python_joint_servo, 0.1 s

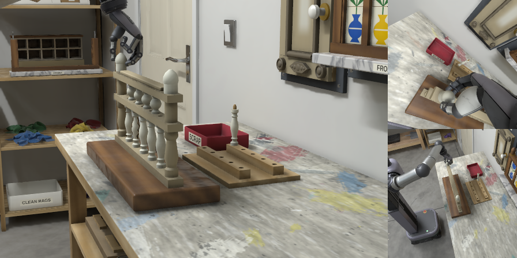R joints 114 16 77 83 95 85 -95, 517 41 242, -30 11 -95, 89 -32 -32, 22, tips 13 21 104, 21 55 105, 5 57 105, -8 36 48. Torso joints 827. Base. Camera 166 -1393 364, 34 92 -20, 94 -35 0
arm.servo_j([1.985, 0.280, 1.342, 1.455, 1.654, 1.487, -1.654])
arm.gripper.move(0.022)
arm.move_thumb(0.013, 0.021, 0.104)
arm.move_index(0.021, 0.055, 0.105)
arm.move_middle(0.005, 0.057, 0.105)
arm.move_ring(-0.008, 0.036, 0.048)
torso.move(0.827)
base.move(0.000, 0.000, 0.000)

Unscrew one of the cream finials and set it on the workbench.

arm.servo_j([1.916, 0.354, 1.427, 1.469, 1.675, 1.344, -2.393])
arm.gripper.move(0.007)
arm.move_thumb(0.013, 0.037, 0.099)
arm.move_index(0.019, 0.047, 0.103)
arm.move_middle(0.005, 0.048, 0.102)
arm.move_ring(-0.008, 0.035, 0.048)
